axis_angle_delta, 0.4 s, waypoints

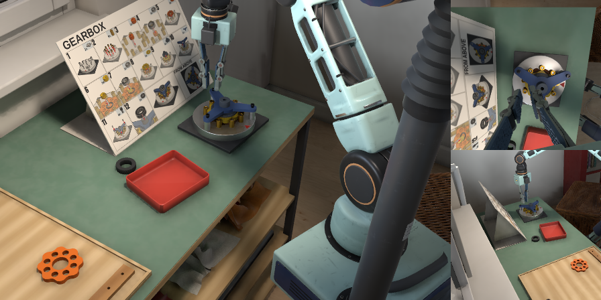R 619 -97 127, 0 1 -100, -82 -58 -1, 19. Base. Camera -346 660 903, 59 -50 -63, -62 -78 4

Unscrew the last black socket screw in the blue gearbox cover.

position: 1.8 -1.9 -0.4; rotation: 0.00 0.00 -1.00 50.4
base: 0.0 0.0 0.0
